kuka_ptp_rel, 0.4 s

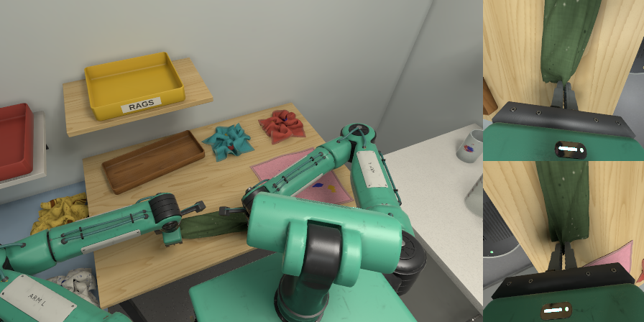R joints 84 31 -94 136 63 -96 22, 415 -84 35, 33 -4 -94, 93 -13 33, 7. L joints 92 46 -100 132 72 -80 -9, 461 152 41, 24 -3 -97, -96 13 -24, 4. Torso joints 624. Base. Camera -68 157 921, 61 -27 -74, -39 -92 1

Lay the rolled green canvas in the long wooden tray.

R: PTP_REL {A1 0.01, A2 0.00, A3 0.02, A4 0.04, A5 0.06, A6 -0.03, A7 0.01}
R: GRIP(45.1)
L: GRIP(0.0)
